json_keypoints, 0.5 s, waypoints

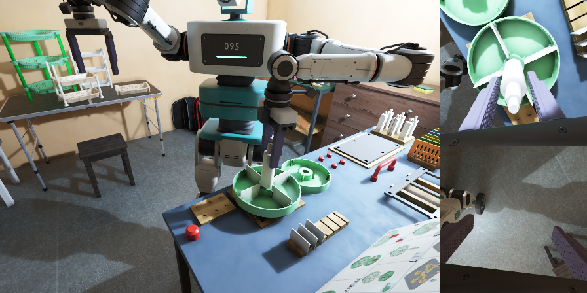R 183 -487 341, 0 0 -100, 0 -100 0, 128. L 361 154 156, 0 0 -100, 90 45 0, 46. Base. Camera 927 127 517, -85 -18 -50, -21 98 0
{"right": {"points": [182.7, -486.9, 461.3, 182.6, -413.1, 341.2, 182.8, -561.1, 341.4]}, "left": {"points": [360.2, 154.5, 276.2, 390.2, 169.2, 156.2, 330.8, 139.6, 156.1]}, "base": [0.0, 0.0, 0.000]}

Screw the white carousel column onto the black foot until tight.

{"left": {"points": [360.1, 154.1, 276.0, 369.9, 186.2, 156.1, 351.1, 122.5, 155.9]}}
